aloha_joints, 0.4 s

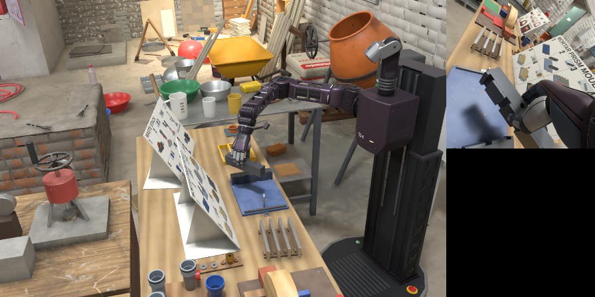R joints 98 53 -101 90 96 -53 -5, 567 -204 149, -4 -6 -100, 77 64 -7, 26, tips 20 25 103, 15 65 105, 3 62 105, -11 59 102, -23 58 92. Torso joints 599. Base. Camera 1220 1140 1031, -34 -81 -48, -91 41 -6
[1.710, 0.927, -1.758, 1.568, 1.672, -0.918, -0.081, 0.33, 0.020, 0.025, 0.103, 0.015, 0.065, 0.105, 0.003, 0.062, 0.105, -0.011, 0.059, 0.102, -0.023, 0.058, 0.092, 0.599, 0.000, 0.000, 0.000]

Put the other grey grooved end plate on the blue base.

[1.670, 0.830, -1.690, 1.505, 1.849, -0.969, -0.417, 0.14, 0.019, 0.062, 0.081, 0.017, 0.038, 0.096, 0.004, 0.049, 0.100, -0.010, 0.053, 0.100, -0.023, 0.058, 0.092, 0.598, 0.000, 0.000, 0.000]
